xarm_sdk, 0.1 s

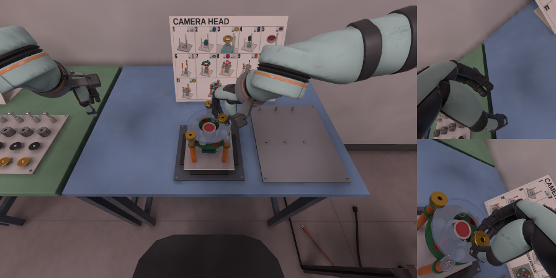R 424 -37 185, 2 0 -100, 79 61 1, 19, tips 14 24 104, 20 56 105, 4 56 105. L 447 284 204, 0 0 -100, -94 -34 0, 39, tips 13 -13 105, 20 -65 105, 5 -65 106. Base. Head 0 48. Camera 131 0 509, 58 0 -82, 0 -100 0
right.set_servo_cartesian([424.5, -37.0, 184.6, 179.2, 0.4, 127.4])
right.set_gripper_position(200)
right.move_thumb(13.6, 24.2, 104.1)
right.move_index(20.1, 55.8, 105.5)
right.move_middle(4.4, 55.8, 104.6)
left.set_servo_cartesian([446.7, 283.6, 203.7, -179.8, 0.0, -69.9])
left.set_gripper_position(416)
left.move_thumb(12.8, -13.0, 104.5)
left.move_index(19.8, -65.1, 105.4)
left.move_middle(4.9, -65.0, 105.6)
base.move(0.0, 0.0, 0.0)
head.move(-0.1, 48.0)

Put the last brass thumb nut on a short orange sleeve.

right.set_servo_cartesian([399.4, -53.6, 170.3, 179.6, 0.0, 129.4])
right.set_gripper_position(42)
right.move_thumb(14.6, 34.6, 101.1)
right.move_index(19.2, 50.3, 104.2)
right.move_middle(4.4, 50.7, 102.6)
left.set_servo_cartesian([446.7, 283.3, 204.1, -179.7, 0.1, -69.9])
left.set_gripper_position(411)
left.move_thumb(13.2, -13.5, 104.4)
left.move_index(19.8, -65.0, 105.4)
